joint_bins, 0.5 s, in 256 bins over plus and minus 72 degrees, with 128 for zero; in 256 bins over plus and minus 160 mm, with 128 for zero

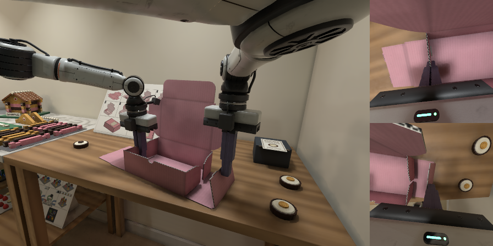R joints 98 26 -110 55 105 -81 26, 609 -248 69, 1 0 -100, 0 -100 0, 0. L joints 89 6 -104 52 94 -74 47, 609 61 16, 11 0 -99, 2 -100 0, 2. Torso joints 372. Base. Camera 180 -379 301, 83 51 -24, 53 -84 4

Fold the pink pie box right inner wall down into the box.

121 121 129 126 125 133 134 0 128 128 128 128 128 128 128 0 128 128 128 128
